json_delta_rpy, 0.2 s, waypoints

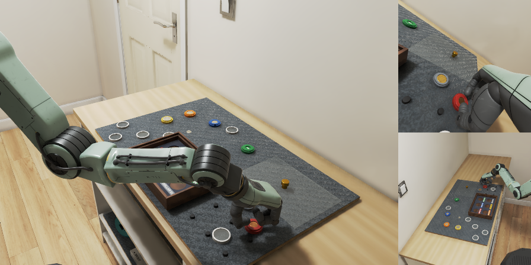R 489 -544 32, 3 -1 -100, 93 -36 3, 9, tips 22 36 129, 23 77 130, 8 52 89, -14 48 80. Base. Camera -34 -903 674, 58 62 -52, 74 -67 1

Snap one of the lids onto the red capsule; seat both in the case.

{"arm": {"position": {"x": -64.8, "y": 25.4, "z": 10.0}, "rotation": {"roll": 0.6, "pitch": 1.2, "yaw": 13.6}, "grip": 0.24, "thumb": {"thumb_x": 0.5, "thumb_y": -12.2, "thumb_z": -0.1}, "index": {"index_x": -1.2, "index_y": 12.4, "index_z": 0.0}, "middle": {"middle_x": -0.3, "middle_y": 0.1, "middle_z": 0.2}, "ring": {"ring_x": 0.0, "ring_y": 0.0, "ring_z": -0.4}}, "base": {"forward": 0.5, "left": 0.0, "turn_left": 0.0}}
